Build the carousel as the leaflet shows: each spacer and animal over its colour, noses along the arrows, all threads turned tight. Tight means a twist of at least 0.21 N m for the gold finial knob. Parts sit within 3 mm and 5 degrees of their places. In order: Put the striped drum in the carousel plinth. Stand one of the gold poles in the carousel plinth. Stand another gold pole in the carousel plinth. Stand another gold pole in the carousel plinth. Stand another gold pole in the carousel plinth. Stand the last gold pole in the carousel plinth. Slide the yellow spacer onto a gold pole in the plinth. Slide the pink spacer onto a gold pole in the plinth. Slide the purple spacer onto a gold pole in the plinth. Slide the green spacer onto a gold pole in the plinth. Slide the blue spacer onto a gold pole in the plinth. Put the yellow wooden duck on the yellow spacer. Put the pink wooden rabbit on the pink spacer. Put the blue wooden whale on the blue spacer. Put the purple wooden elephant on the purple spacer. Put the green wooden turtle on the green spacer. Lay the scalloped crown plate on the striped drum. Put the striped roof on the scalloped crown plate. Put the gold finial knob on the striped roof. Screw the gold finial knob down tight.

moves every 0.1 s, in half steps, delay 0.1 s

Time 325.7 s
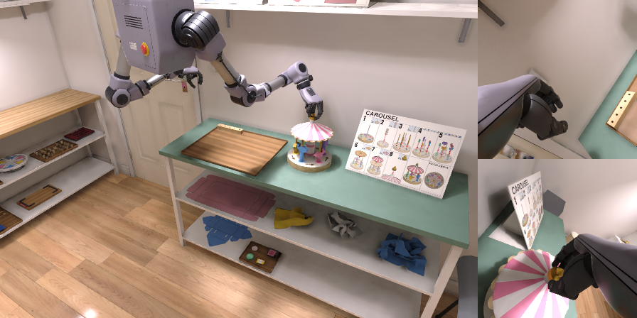C531 R582658603500600500566500425025t513527624i522566625m505567625r488543556l472541551e499620576 L435644697518593533424534445025t515473624i522433625m505433625r489460566l473463559e354626610

R500498498500396500500t501496500r500499505l501497506
R500500498502392500500t501499500i500502500r500499505l500498505
R500500498502392500500r500499505l500499504
R500498498502392500500r500499504
R500498500502396500500t501500500r500499503
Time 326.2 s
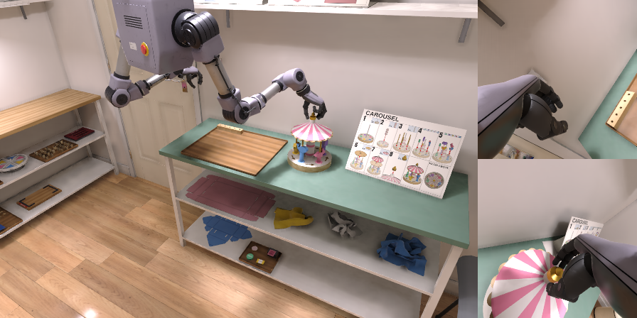C531 R582658603500600499599500515035t514522624i523572625m505572625r489541563l473537558e493628555 L435644697518593533424534445025t515473624i522433625m505433625r489460566l473463559e354626611

R500498500502394500500
R500498500502392502500
R502498500502394502500
R502498498502394502500t500504500i500496500m500497500
R500500498502396502500m500496500
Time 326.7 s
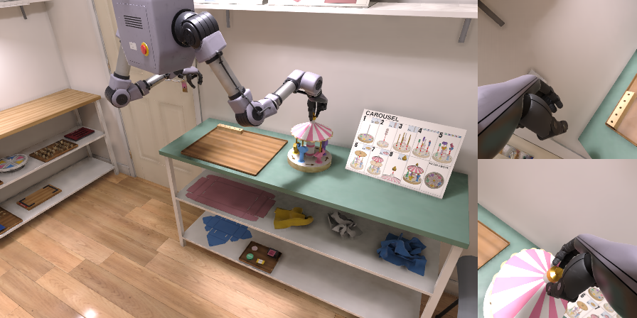C531 R582658603501600499542501591035t515522624i523572625m505572625r489540566l473537559e507622536 L435644696518593533424534445025t515473624i522433625m505433625r489460566l473463559e354626610

R502498500502394502500t500504500i500496500
R502496500502394502500t500501500i500499500m500500501
R500496502502430502500t501510498i500495499m500496499r500500499l500500499
R498498502500470502500t502521494i499489497m500490497r500500497l500500498
R498500498t503532488i499484495m500485494l500500497
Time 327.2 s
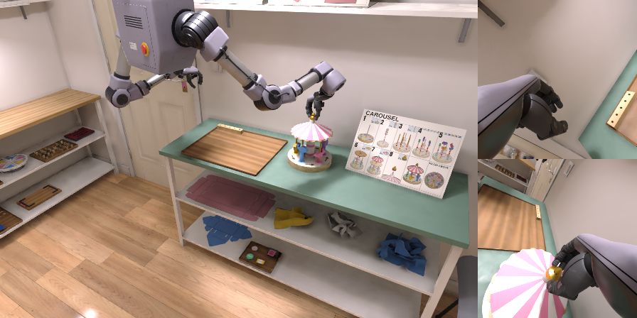C531 R582657603501600500457500590027t515527624i522567625m505568625r489540566l473537559e523611547 L436644697518593534424535445025t515473624i522433625m505433625r489460566l473463559e354626610

Ri499485495r500500497
R500500502t503529488i499484495m500487495r500500497l500500498
R500504502500502500500i499483495l500500498
R498506502500526500500r500500497l500500498
R498506500500560500500t503529488r500501497l500500498
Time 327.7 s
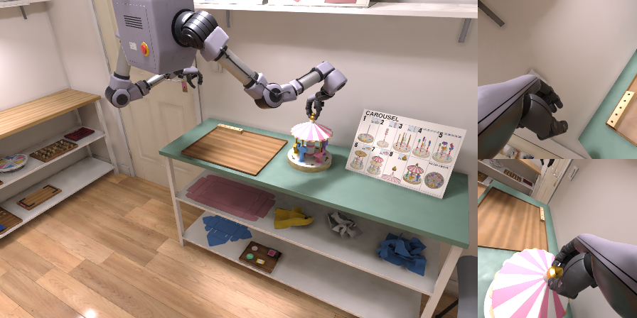C531 R582658602500600499455501589019t515530623i522565625m505564624r489540561l473537555e524610548 L435644696518593533424534445025t515473624i522433625m505433625r489460566l473463559e354626610

R498508500500578500500
R498508502500580500500t504530488r500501498l500501498
R498508502500582500500
R498508502502582498500i499485495r500501498
R500508502500582498500
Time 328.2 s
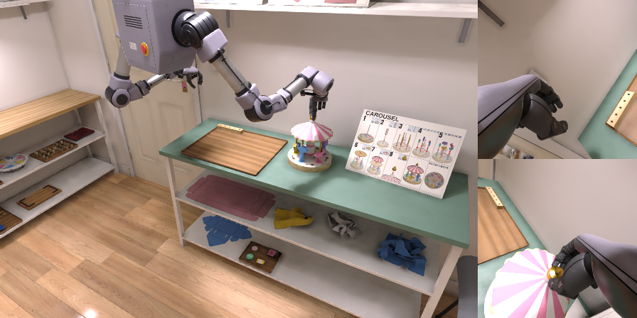C531 R582658603500600499519501598019t514530624i522564625m505563624r488541557l473538553e512619536 L435645696518593533424534445025t515473624i522433625m505433625r489460566l473463559e354626610

R500508502500582500500t505530487r500501499l500501499
R500508502500582500500
R500508502500580498500
R500508502498582498500
R502508502498582500500
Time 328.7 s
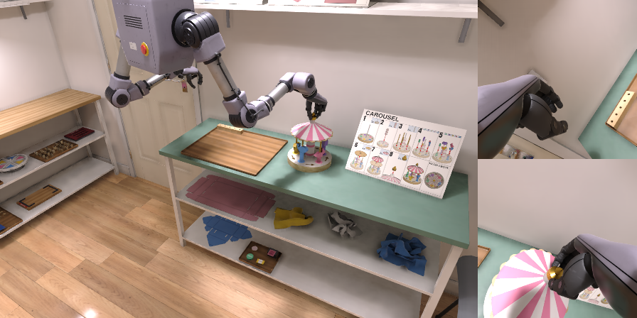C531 R582658603500600500582500558019t514529623i522563625m505563624r488543556l472539551e498627543 L435645696518593533424534445025t515473624i522433625m505433625r489460566l473463559e354626610

R502506502500582500500
R502506502498578498500t507532487m500489495l500501499
R502506502498552498500
R500506502498524500500
hold
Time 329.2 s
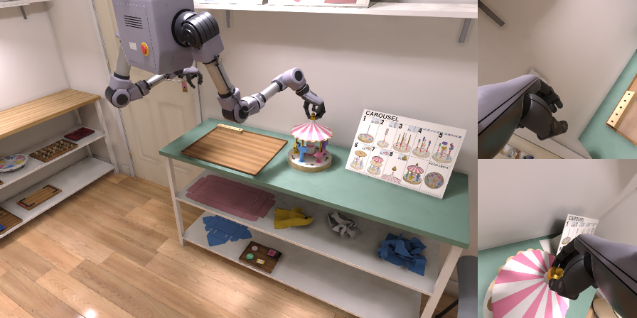C531 R582658603500600500600500494019t513529623i522563625m505563624r488543556l472540551e492628559 L435644697518593534424534445025t515473624i522433625m505433625r489460566l473463559e354626610

R502506502500500500500
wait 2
Rt506528489i499489496m500491496
Rt503512497i500495499m500496499
Rt500499500i500501500m500500501
Rm500501500
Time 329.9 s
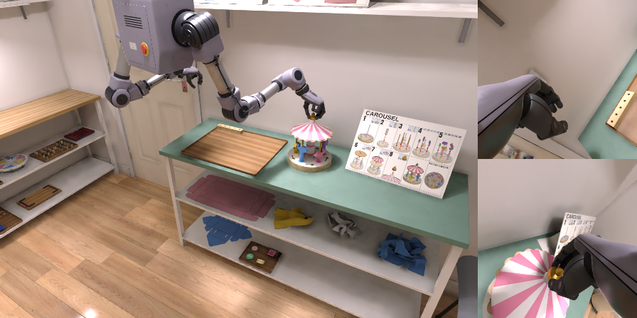C531 R582658603500600500600500492020t514528624i522563625m505563624r488543556l472540551e492628560 L435645696518593533424534445025t515473624i522433625m505433625r489460566l473463559e354626610

Ri500501500
Rt500500499i500501500m500501499
Rt500499500i500503500m500502500
Rt501494500i501506500m500507500r500499502l500499502
Rt501490501i501510501m500511501r500499505l500499504
Ri501509501r500497506l500499505
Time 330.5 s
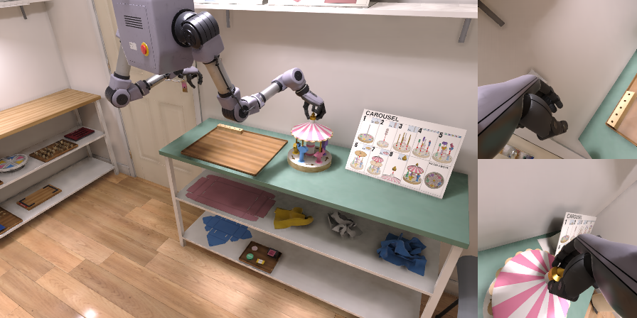C531 R582658603500600500600500492027t514525624i522567625m505567624r488542556l472540551e492628560 L435644697518593533424534445025t515473624i522433625m505433625r489460566l473463559e354626610

Rt501495500m500505501r500498506l500499505
Ri500503500r500499505l500499504
Rr500500504l500499504
R500496498500488500500t500501500
R498492498500474500500
